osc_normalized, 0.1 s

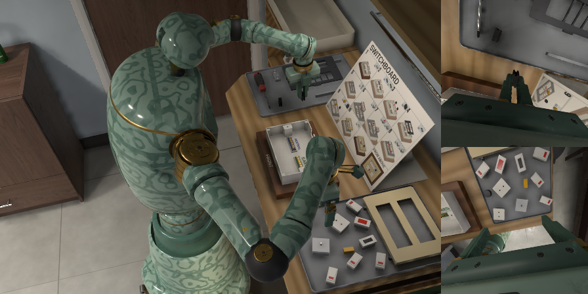R 384 -337 197, 0 0 -100, 0 -100 0, 110. L 516 201 97, 1 1 -100, 100 5 1, 11. Base. Camera 85 -1005 1242, 6 67 -74, 97 -21 -11

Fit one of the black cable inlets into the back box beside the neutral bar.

[0.000, 0.000, 0.000, 0.000, 0.000, 0.000, -1.00, -0.020, -0.133, 0.034, 0.004, 0.000, -0.013, 1.00, 0.000, 0.000, 0.000]
